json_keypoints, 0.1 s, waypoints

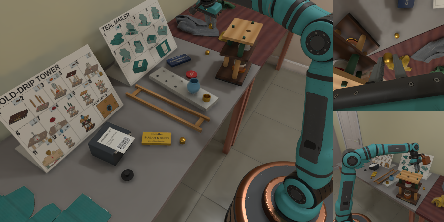R 739 -323 219, -6 -33 -94, 99 -17 0, 23. Camera 210 736 821, 42 -55 -72, -80 -60 0
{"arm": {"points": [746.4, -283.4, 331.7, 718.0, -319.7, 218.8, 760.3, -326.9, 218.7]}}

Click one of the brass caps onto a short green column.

{"arm": {"points": [712.9, -305.3, 385.8, 696.4, -344.4, 273.1, 716.5, -347.7, 273.2]}}
